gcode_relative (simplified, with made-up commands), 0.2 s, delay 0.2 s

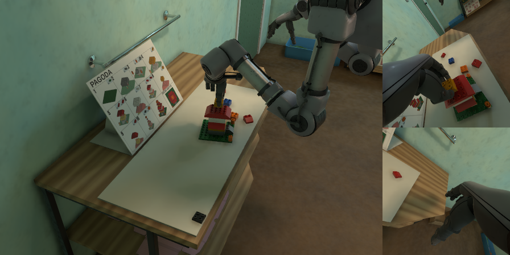R 401 -303 992, 1 -10 -100, 100 1 1, 96, tips 15 -12 123, 26 105 124, 5 106 125, -16 106 122, -40 102 103. L 380 187 912, -1 0 -100, -52 85 1, 26, tips 15 -26 124, 22 -66 126, 5 -67 125, -12 -42 56, -28 -40 51. Base. Camera -239 1089 1583, 52 -62 -59, -77 -64 0

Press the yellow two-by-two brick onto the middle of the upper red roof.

T2 G91 G1 X0.2 Y0.9 Z-6.0 A-1.8 B-0.2 C0.5 S11.0
